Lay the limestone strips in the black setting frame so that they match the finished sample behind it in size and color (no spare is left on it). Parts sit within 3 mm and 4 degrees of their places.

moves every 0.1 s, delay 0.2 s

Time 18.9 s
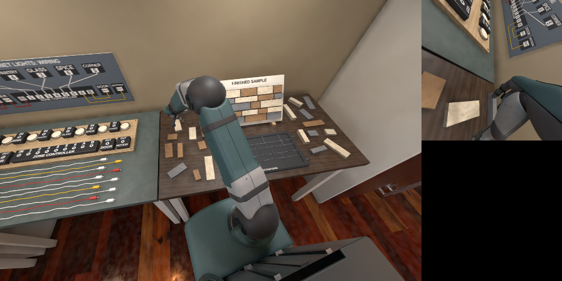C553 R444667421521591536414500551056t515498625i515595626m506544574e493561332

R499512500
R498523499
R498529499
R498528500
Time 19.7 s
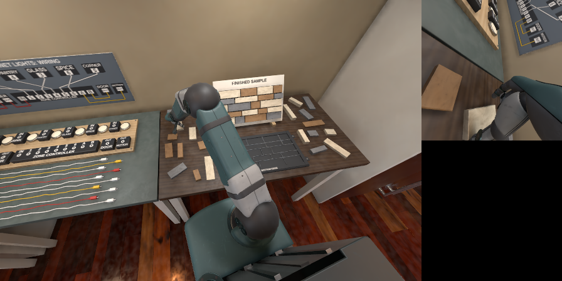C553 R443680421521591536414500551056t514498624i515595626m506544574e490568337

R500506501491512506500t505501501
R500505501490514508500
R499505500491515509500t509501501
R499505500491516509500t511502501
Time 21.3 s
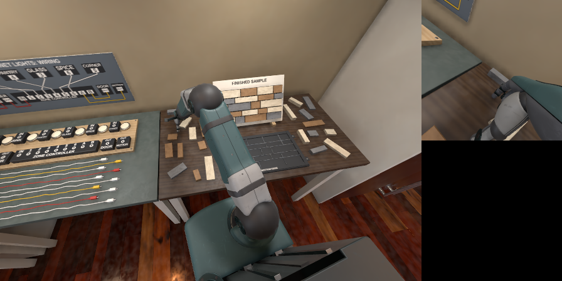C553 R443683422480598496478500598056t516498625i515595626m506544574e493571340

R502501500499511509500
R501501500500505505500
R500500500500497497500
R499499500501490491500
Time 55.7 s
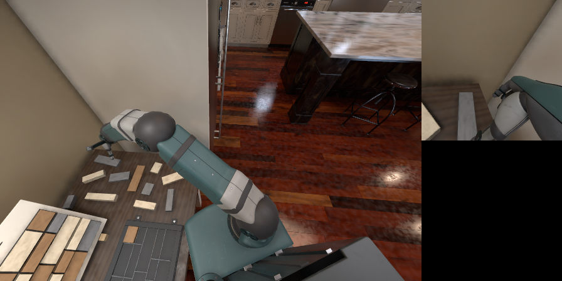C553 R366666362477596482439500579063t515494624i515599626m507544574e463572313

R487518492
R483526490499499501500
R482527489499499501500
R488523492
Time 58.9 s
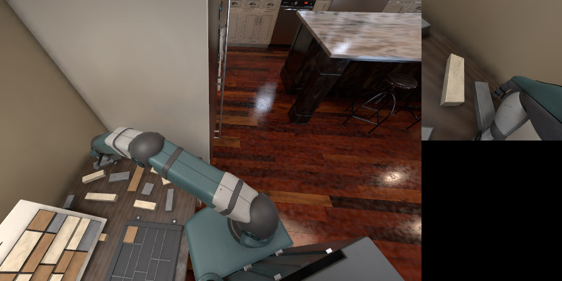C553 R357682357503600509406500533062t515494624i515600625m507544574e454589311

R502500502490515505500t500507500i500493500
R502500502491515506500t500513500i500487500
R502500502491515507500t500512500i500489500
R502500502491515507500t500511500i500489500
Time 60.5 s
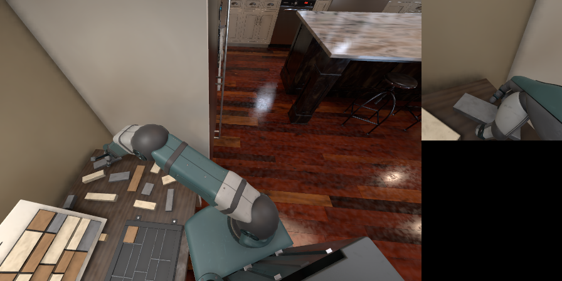C553 R358683357458588477451500587034t515513624i515580626m506544574e457583313

Rt500505500i500495500
Rt500505500i500495500
Rt500504500i500494500
Rt500504500i500494500
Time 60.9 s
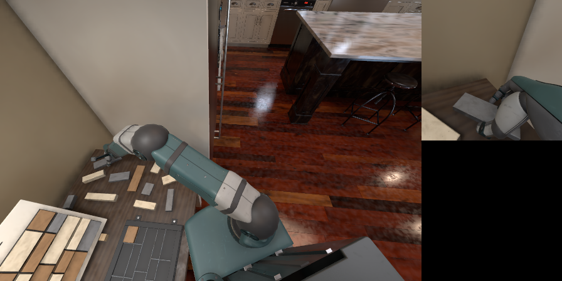C553 R358683357458588477451499587027t515517625i515575626m506544574e457583313

Rt500501500i500499500
R500500500t500506499i500493499m500500499
Rt501513497i502486496m500500497
Rt501519496i502480495
Rm500500497
R500498500t501519496m500500497
R500489500m500500497
R502478499m500500497
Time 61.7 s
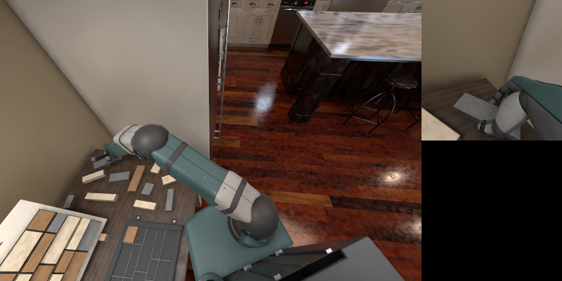C553 R358683358458588477451499587022t515520624i515572625m506544571e457583313

R507465494
R515458488m500500497
R526465479500499500500
R535478470500498499500m500500497
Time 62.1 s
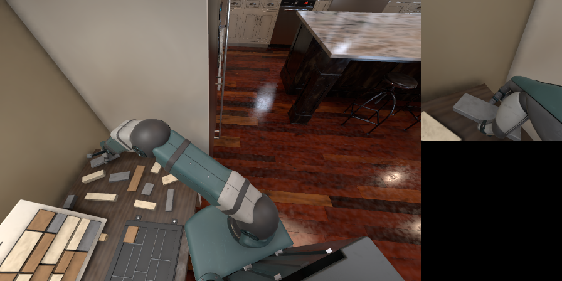C553 R360673356458588477451499587022t515520624i515572625m506544567e460577311

R541490465500498499500
R542497463500498499500
R543500462500497499500m500501498
R543500462500497499500
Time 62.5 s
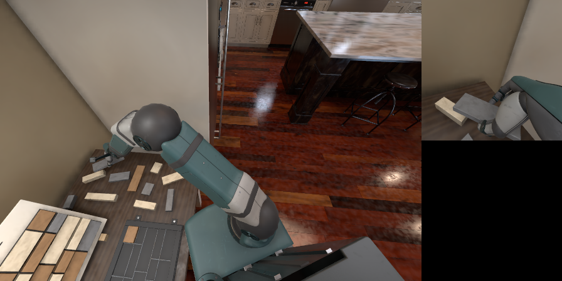C553 R375664344458588476449499586022t515520624i515572625m506544564e469560305

R543500462500497499500
R542501462500497499500
R542501462500496499500
R542500462500496499500
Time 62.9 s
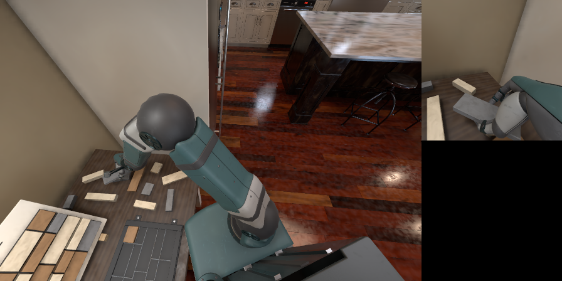C553 R393665329460588475446499584023t515520624i515572625m506545562e477549299

R542500462500496499500
R540500460500495499500
R530500455500492499500
R518500448499490500500
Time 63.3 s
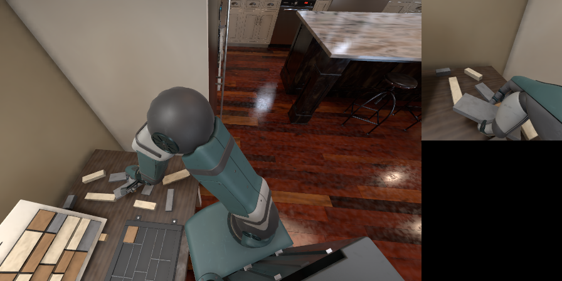C553 R411665314462588473441499581023t515520624i515572625m506545562e485542293

R505501444499488500500
R496501443498487500500
R493500442498487501500
R495499441498486501500
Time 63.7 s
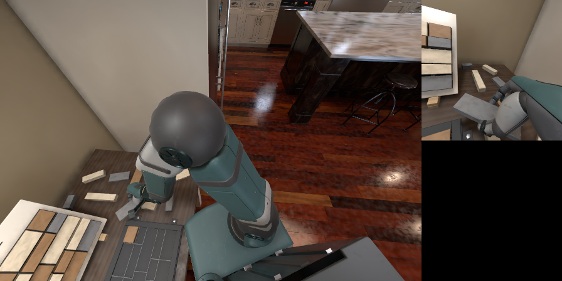C553 R418665293466588468430499571023t514520624i515572625m506545562e489538285

R498500440498486501500
R501500440498486501500
R505500440498486501500
R508500441498486501500
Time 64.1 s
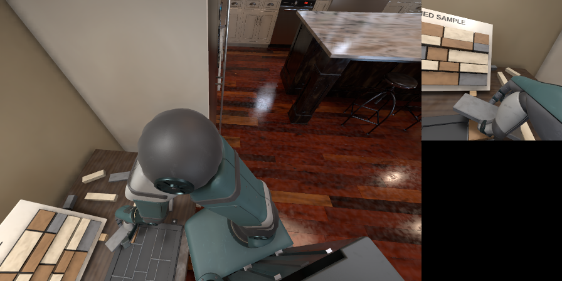C553 R416665270472587460418499557023t514520624i515572625m506545562e488538277

R511500441498486500500
R513500442498486500500
R515499442498486501500
R517500443497487501500
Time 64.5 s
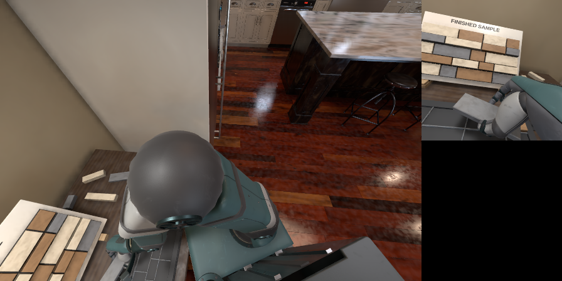C553 R420665247480587454408500540023t514520624i515572625m506545562e488539269

R518500443497487500500
R518501444498487500500
R516509450498488500500
R513517458498491500500
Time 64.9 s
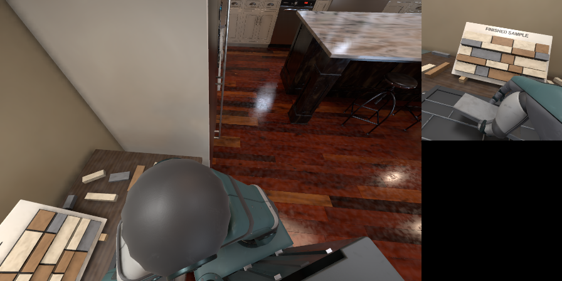C553 R427665225488585449402500522023t514520624i515572625m506545562e489539260

R508522473498494500500
R505522487
R502514495
R501505498
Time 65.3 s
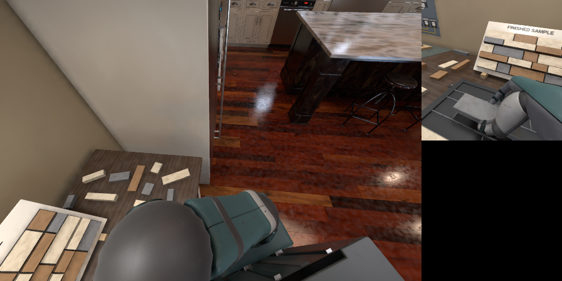C553 R431672211494584446401500511023t514520624i515572625m506545562e485544251

hold
hold
R499504500
R498508499
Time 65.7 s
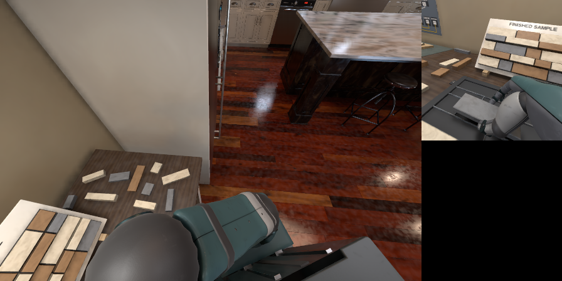C553 R432675210494584446401500511023t514520624i515572625m506545562e481547249

R498508499
R499506500
R500505501
R500505501t502515497i502486497
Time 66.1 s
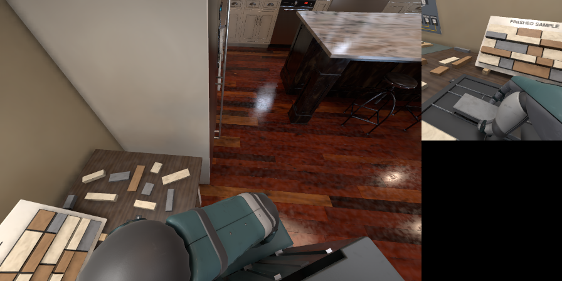C553 R431678210494584446401500511023t514520624i515572625m506545562e479549248

R500503500500500499500t501505499i501495499
Rt500499500i500501500
R501499500500500500500t500497500i500503500
Rt500495500i500505500
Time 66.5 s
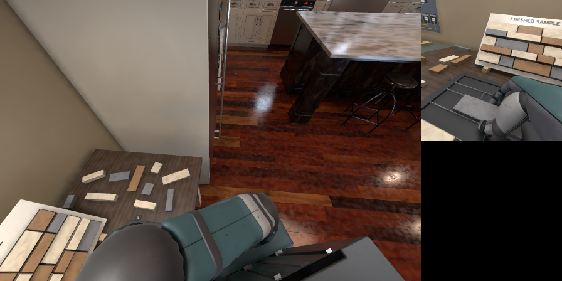C553 R431680210494584446401500511024t514520624i515573625m506545562e478551247

Rt500494500i500506500m500499505
Rt501496500m500499506
Rt501499500i500502500m500500506
Rm500500506
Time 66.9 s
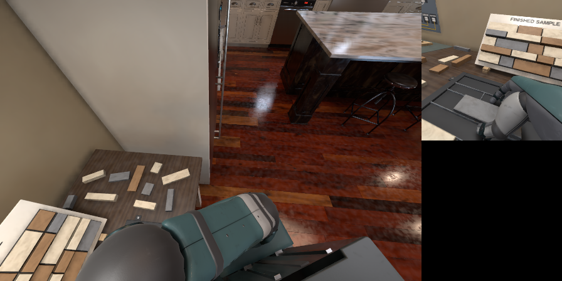C553 R431679210494584446401500511032t514514624i515579625m506544565e478551247

Rm500500506
hold
hold
R500490500
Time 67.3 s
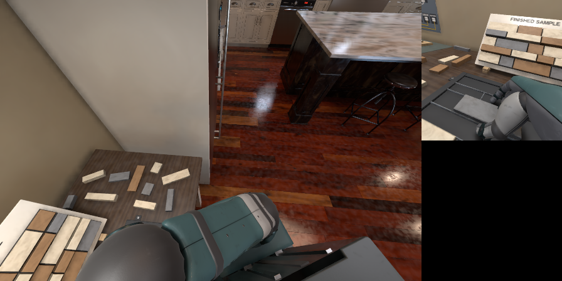C553 R431679210494584446401500511032t515514624i515580625m506544573e478551247

R500479501t500499500i500501500
R500469506502500500500
R500466513504500500500
R499475528508500499500
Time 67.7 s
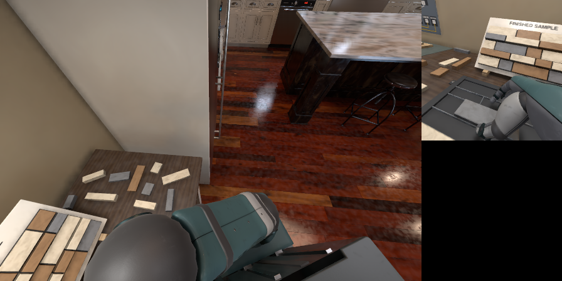C553 R431674211494584446401500511033t515514624i515580625m506544574e481547249

R498486542511500498500
R498494552513501498500
R497498556513502498500
R497499557512502499500
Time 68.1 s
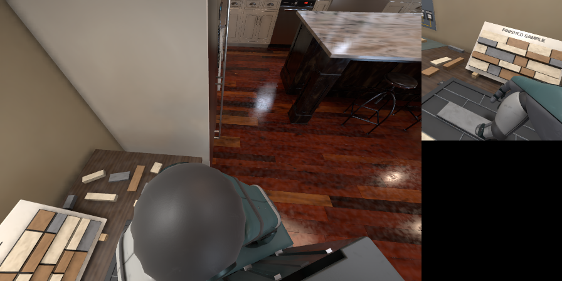C553 R430665224495590457401500511034t515513624i515580625m506544574e492538259

R497500558512502499500
R497500559511503498500
R497500560511504498500
R498500560510504498500
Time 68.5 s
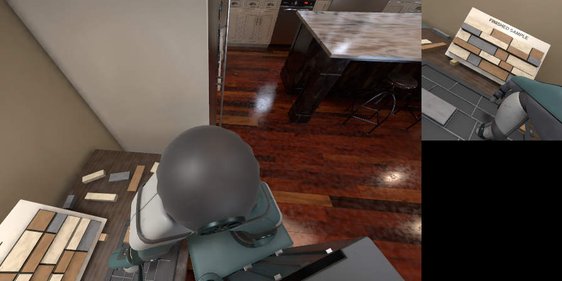C553 R430665247496596473401500514034t515513624i515580625m506544574e496535267

R498500561510504498500
R497500561510504498500
R497500561509505498500
R498500561509505498500
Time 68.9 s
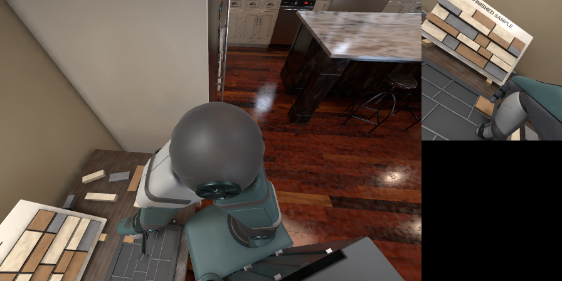C553 R429664271498599486402501520034t515513624i515580625m506544574e498534275

R498500561509504498500
R498501561509503498500
R498500562509503498500
R499500562509503498500
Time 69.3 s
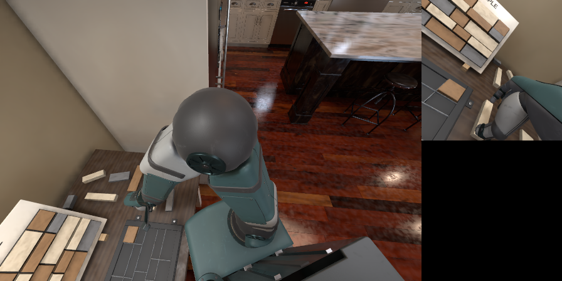C553 R428664295500600498403501526034t515513624i515580625m506544574e498534281

R499500561509502498500
R499501561509501498500
R499501561509501498500
R499501558509500498500
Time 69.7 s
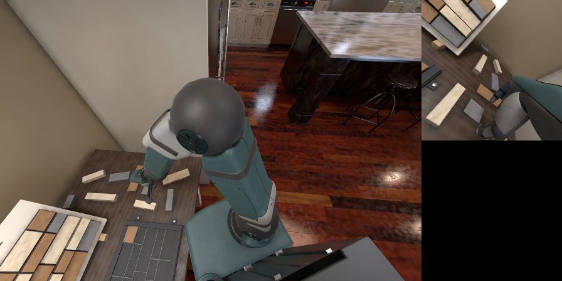C553 R427664319504599510404501529034t515513624i515580625m506544574e495536289

R499501553509499498500
R500504539506499498500
R501507524504500499500
R501506511
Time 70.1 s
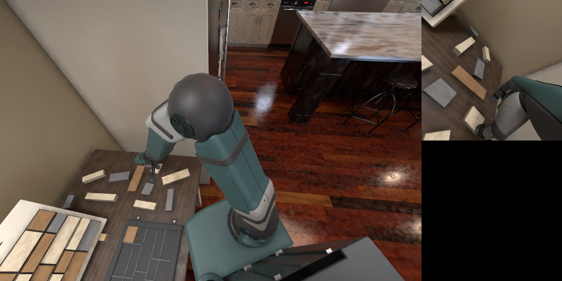C553 R426665341507597522404500529034t515513624i515580625m506544574e493539297

hold
hold
hold
R500508501501499500500
R499517501
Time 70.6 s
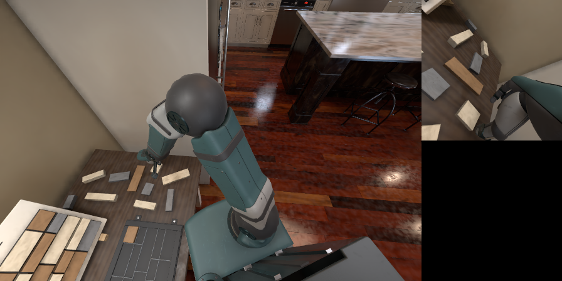C553 R426667345507597524404500529034t515513624i515580625m506544574e491541300

R499524502501499500500
R499526502501498500500
R500523501
R500517500501499500500
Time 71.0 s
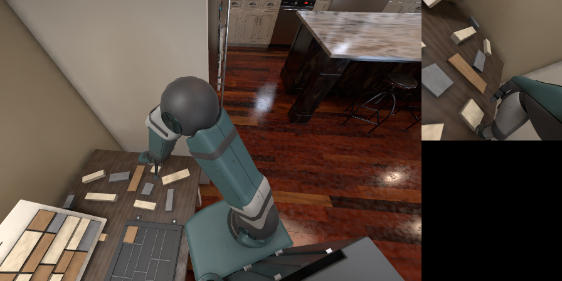C553 R426673346507597525404500528034t515513624i515580625m506544574e487544303

R500513500
R500511500
R500507500
hold
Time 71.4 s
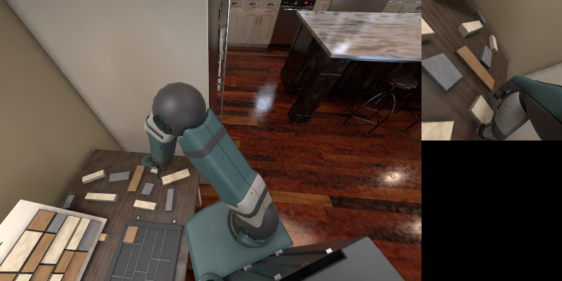C553 R426681346507596526403500526034t515513624i515580625m506544574e482549307

hold
Rt500505500i500495500
R500500500
Rt500505500i500495500
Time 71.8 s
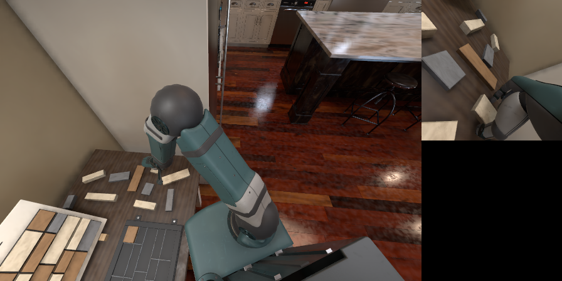C553 R426682346507596526403500526033t515513624i515580625m506544574e480550308

Rt500504500i500495500
Rt500504500i500495500
Rt500504500i500498500
Ri501496499
Rt501510498i502489498m500500498
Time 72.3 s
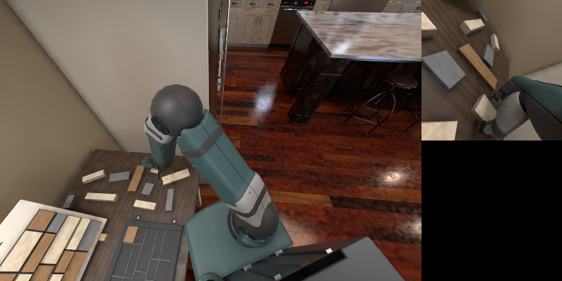C553 R426682346507596526403500526024t515519625i515574626m506544574e480551308

Rt501517496i502482496m500500497
Rt501518496i502482496m500500497
Rt501519496i502481496m500500497
Rm500500497
Rm500500497
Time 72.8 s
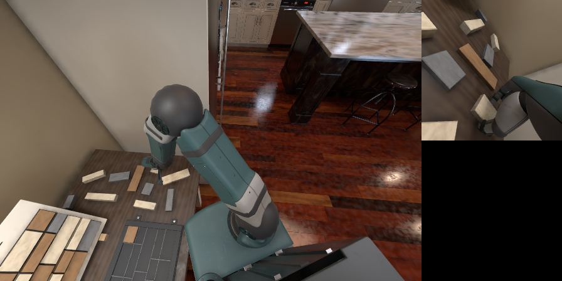C553 R426682346507596526403500526022t515521624i515572625m506544571e480551308

Ri502481495m500500497
hold
R500499500m500500497
R500491500
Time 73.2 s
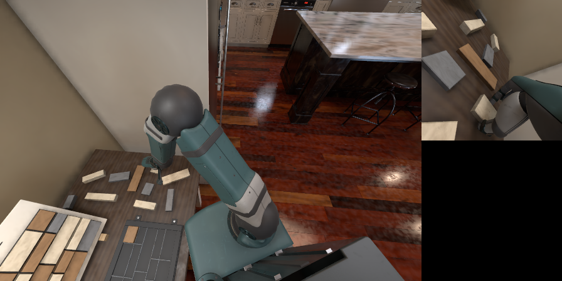C553 R426682346507596526403500526022t515521624i515572625m506544567e480551308

R499481500t502519495m500500497
R497469502499502500500
R492462505497503501500
R482463511495507502500m500501499
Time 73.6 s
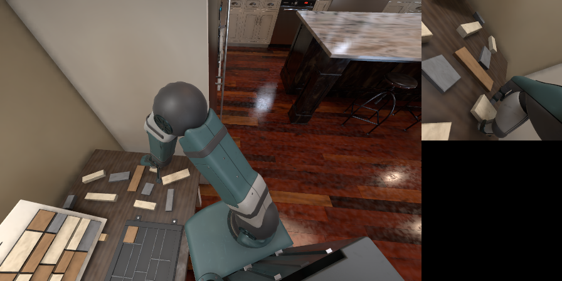C553 R425677346507596526404500526022t515521624i515572625m506544564e483548306

R472470516492510503500
R466480520490512503500
R464488522490513504500
R465493522491513505500
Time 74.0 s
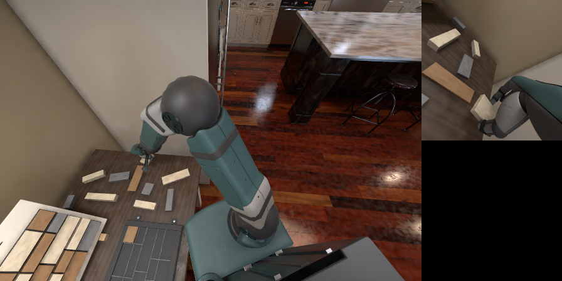C553 R416663351506598517407500537022t515521624i515572625m506545563e488543302

R467494520492512505500
R474495516494510504500
R482496511496507503500
R491498505
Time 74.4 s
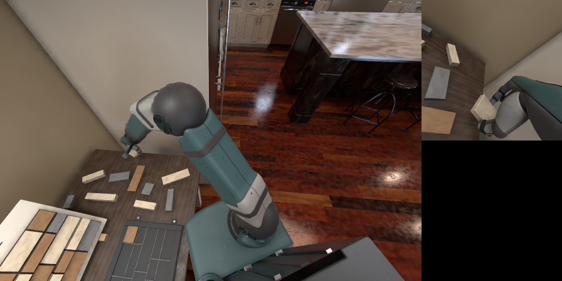C553 R402660359503600503415501553022t515521624i515572625m506545562e482549307

hold
R500500500501500501500
hold
hold
